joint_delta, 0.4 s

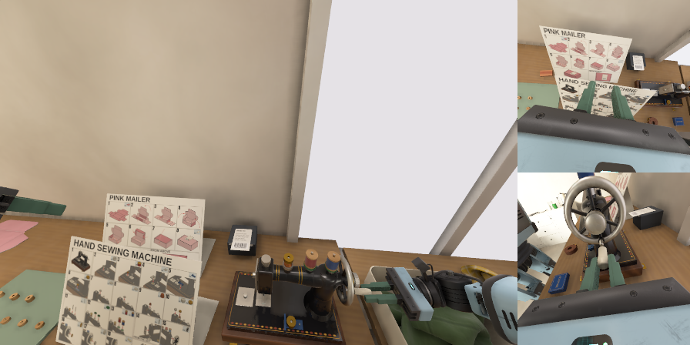R joints 80 68 -111 84 0 62 -127, 400 -299 944, 8 97 -25, 100 -9 -1, 17. L joints 54 109 -22 128 -77 59 19, 374 413 1255, 67 -15 -73, -23 -97 0, 30. Torso joints 510. Base. Camera 115 2 1465, 89 2 -45, 2 -100 0

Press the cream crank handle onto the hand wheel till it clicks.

R501493503503497498504492 L500500500500500500500500 B500500500
